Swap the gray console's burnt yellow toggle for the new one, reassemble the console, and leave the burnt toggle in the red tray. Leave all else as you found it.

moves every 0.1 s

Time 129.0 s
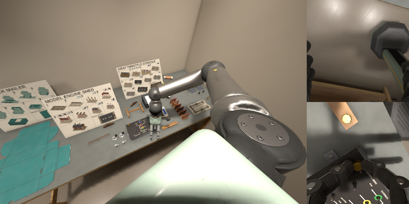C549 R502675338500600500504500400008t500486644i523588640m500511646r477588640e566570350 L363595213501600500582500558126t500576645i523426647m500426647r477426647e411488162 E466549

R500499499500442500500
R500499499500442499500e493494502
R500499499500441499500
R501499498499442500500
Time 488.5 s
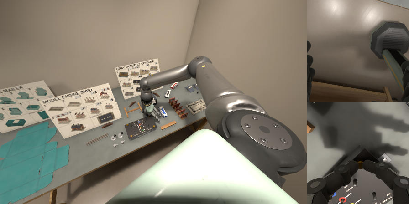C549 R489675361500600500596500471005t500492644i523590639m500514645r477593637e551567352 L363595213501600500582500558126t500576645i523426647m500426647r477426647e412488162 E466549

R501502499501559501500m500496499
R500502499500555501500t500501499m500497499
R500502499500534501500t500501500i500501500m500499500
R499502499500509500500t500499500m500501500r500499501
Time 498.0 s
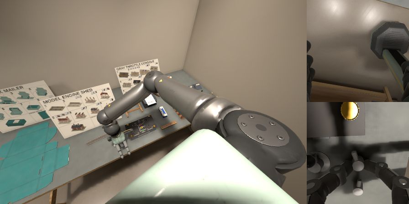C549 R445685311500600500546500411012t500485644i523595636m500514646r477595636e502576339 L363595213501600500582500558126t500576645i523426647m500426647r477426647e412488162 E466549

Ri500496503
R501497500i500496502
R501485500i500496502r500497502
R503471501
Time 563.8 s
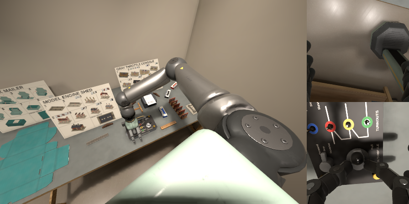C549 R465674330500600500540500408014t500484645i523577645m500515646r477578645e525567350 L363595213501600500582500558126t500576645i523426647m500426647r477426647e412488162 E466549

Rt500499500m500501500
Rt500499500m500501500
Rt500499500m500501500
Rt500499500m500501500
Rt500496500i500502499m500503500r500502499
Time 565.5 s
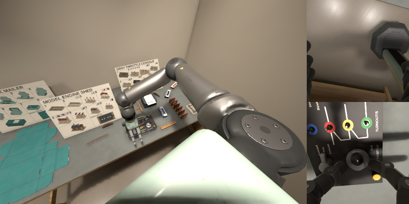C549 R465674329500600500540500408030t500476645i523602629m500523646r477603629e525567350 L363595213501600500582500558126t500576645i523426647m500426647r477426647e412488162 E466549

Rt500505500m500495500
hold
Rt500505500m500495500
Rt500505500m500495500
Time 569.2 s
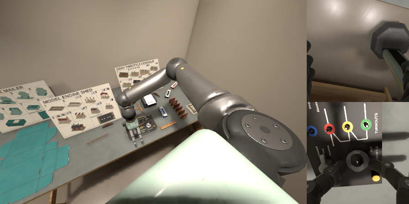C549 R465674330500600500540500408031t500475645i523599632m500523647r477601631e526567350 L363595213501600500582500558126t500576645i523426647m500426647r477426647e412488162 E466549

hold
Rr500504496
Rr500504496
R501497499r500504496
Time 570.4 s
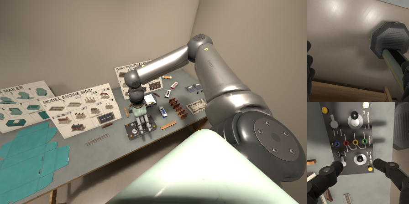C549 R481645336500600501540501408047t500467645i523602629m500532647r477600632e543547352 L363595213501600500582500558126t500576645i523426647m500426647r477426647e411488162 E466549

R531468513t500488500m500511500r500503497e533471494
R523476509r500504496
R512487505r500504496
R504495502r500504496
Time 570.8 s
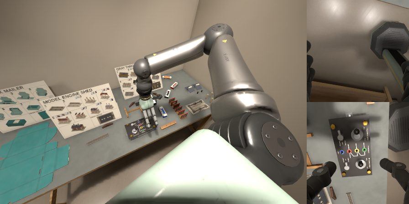C549 R488636340499600500540501408064t500458645i523602629m500540647r477599632e555538350 L363595213501600500582500558126t500576645i523426647m500426647r477426647e411488162 E466549

Rr500504496
Rr500504496
hold
hold
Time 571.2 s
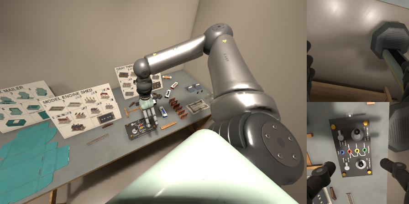C549 R489636340500600500540500408066t500457645i523602629m500541647r477599633e555538350 L363595213501600500582500558126t500576645i523426647m500426647r477426647e411488162 E466549

hold
Rr500504496
hold
hold
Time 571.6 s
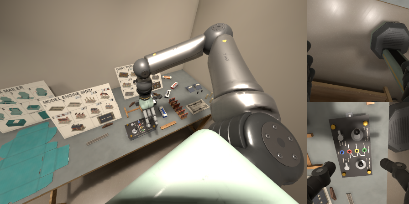C549 R489636340500600500540500408066t500457645i523602629m500541647r477598633e555538350 L363595213501600500582500558126t500576645i523426647m500426647r477426647e411488162 E466549

hold
Rr500504496
hold
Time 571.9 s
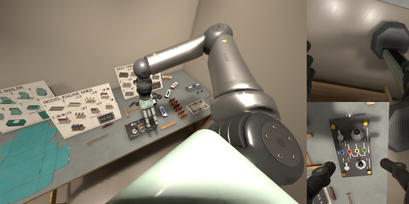C549 R489636340500600500540500408066t500457645i523602629m500541647r477598633e555538350 L363595213501600500582500558126t500576645i523426647m500426647r477426647e411488162 E466549

hold
hold
Rr500504496
hold
hold
Rr500507494
hold
Rr500504496
hold
hold
Rr500503497
Rr500504496
Rr500504496
Rr500504496
Rr500504496
Rr500504496
hold
hold
hold
Rr500504496
hold
hold
hold
Rr500504496
hold
hold
hold
Rr500504496
hold
hold
hold
Rr500504496
hold
hold
hold
Rr500504496
hold
hold
hold
Rr500504497
hold
hold
Rr500504496
hold
Rr500504497
hold
hold
Rr500501499
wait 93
done
